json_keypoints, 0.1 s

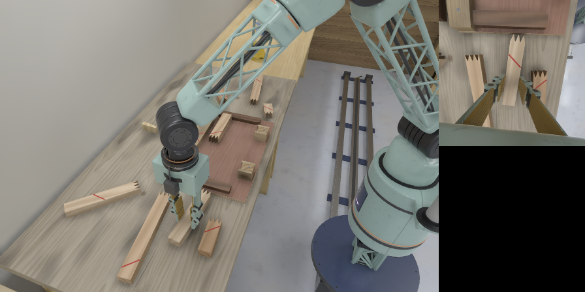R 680 476 39, 0 0 -100, -99 11 0, 38. Base. Camera 412 946 786, 25 -71 -66, -94 -34 0
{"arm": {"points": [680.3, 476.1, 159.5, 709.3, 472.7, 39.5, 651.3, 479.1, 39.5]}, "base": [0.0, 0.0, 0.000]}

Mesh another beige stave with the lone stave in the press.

{"arm": {"points": [680.1, 475.9, 159.4, 690.1, 474.7, 39.4, 670.3, 476.9, 39.4]}, "base": [0.1, -0.1, 0.000]}
